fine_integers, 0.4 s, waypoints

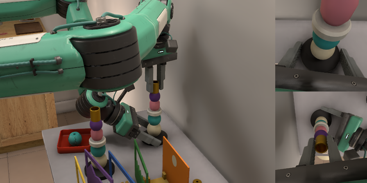R 641 -64 171, -1 0 -100, -96 -27 1, 23. L 638 -63 15, 81 -15 -57, -18 -98 1, 76. Camera 344 -905 590, 25 86 -44, 96 -29 -2
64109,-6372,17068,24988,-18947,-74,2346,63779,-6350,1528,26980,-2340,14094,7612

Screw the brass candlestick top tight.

64112,-6358,16961,17752,-25791,36,0,63772,-6342,1496,27032,-2423,14163,6634
